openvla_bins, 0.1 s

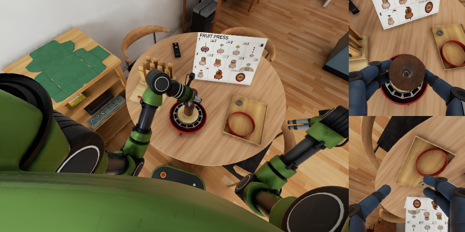R 553 36 667, -3 11 99, -100 8 -4, 55, tips 0 -36 145, 12 36 147, -12 35 147. L 80 -101 710, 35 -9 93, 81 54 -25, 45, tips 0 30 145, 12 -31 146, -12 -32 146. Base. Camera 1619, 0 -43 -90

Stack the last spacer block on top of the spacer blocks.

128 128 128 128 128 128 111 128 128 128 128 128 128 128 128 128 128 130 130 126 126 129 60 128 128 128 128 128 128 128 128 128 128 128 128
